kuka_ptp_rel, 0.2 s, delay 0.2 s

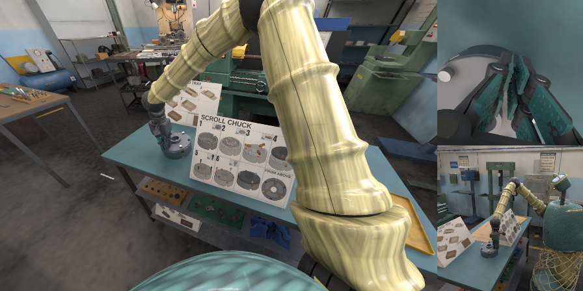R joints 135 6 35 97 -36 -51 76, 744 22 84, 1 2 -100, 49 87 2, 6. Torso joints 557. Base. Head -20 40. Camera 130 -30 555, 72 -27 -64, -35 -94 0

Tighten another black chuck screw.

PTP_REL {A1 2.21, A2 -4.27, A3 -4.50, A4 0.09, A5 8.46, A6 2.05, A7 19.01}
GRIP(4.4)
